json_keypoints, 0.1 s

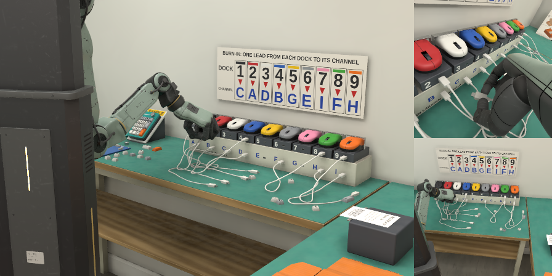R 501 -283 84, 35 -6 -93, -10 -99 3, 0, tips 22 42 128, 25 69 131, 8 54 75, -14 52 67. Base. Camera -1298 -672 552, 95 20 -24, 21 -98 0
{"arm": {"points": [458.5, -275.3, 196.0, 501.9, -272.7, 83.7, 500.0, -292.6, 84.3], "thumb": [22.4, 42.5, 127.9], "index": [25.2, 69.2, 130.5], "middle": [7.9, 54.0, 75.3], "ring": [-13.7, 51.7, 67.4]}, "base": [0.0, 0.0, 0.000]}

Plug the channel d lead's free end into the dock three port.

{"arm": {"points": [467.0, -286.9, 196.0, 509.5, -291.8, 83.5, 504.5, -311.1, 84.2], "thumb": [25.4, 61.4, 117.9], "index": [28.2, 50.3, 118.5], "middle": [7.9, 53.2, 75.9], "ring": [-13.7, 51.8, 67.5]}}
